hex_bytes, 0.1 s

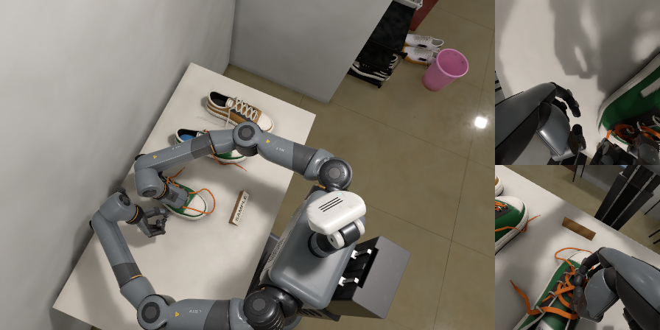R -111 1367 374, -14 95 27, 89 24 -38, 0, tips 18 38 108, 24 51 110, 6 45 64, -14 43 56. L -131 1353 280, 86 42 29, 16 -76 62, 3, tips 17 -32 107, 25 -61 109, 6 -43 75, -13 -40 67. Base. Camera 1452, 10 93 34, 99 -11 0

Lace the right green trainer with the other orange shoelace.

8087D87FE7AB78F8B7FFF800800800800800800800800800800800800800800800800800800F84800800800800800800800800800800800800800800800
